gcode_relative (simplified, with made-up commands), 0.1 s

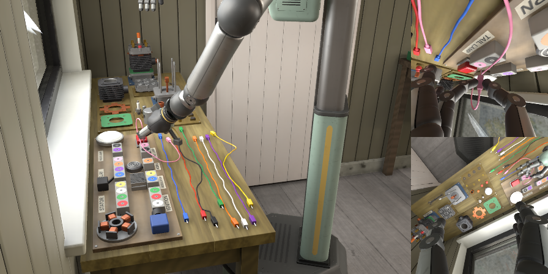R 546 40 454, 0 0 -100, 0 100 0, 126, tips 0 -75 145, 23 74 147, 0 74 147, -23 74 147. L 482 364 81, 68 -34 -65, 43 90 -2, 6, tips 0 14 145, 23 -84 143, 0 -10 146, -23 -77 145. Base. Camera -32 1587 686, 22 -88 -43, -97 -24 -1

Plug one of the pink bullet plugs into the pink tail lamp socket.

T2 G91 G1 X0.0 Y0.0 Z0.0 A0.0 B0.0 C0.0 S0.0
T2 M100 (index) 0.0 1.7 0.6
